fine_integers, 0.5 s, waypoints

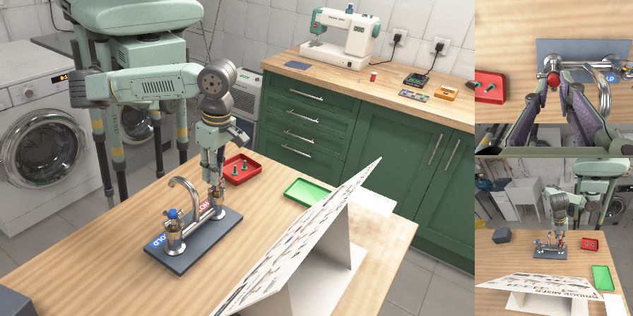R 702 -96 145, 0 -1 -100, 30 -95 1, 18. Base. Camera 1291 -498 681, -65 52 -56, 59 80 6
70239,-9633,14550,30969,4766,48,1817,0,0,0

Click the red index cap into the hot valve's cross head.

70216,-9619,13482,30929,4881,41,1242,-10,-12,-1
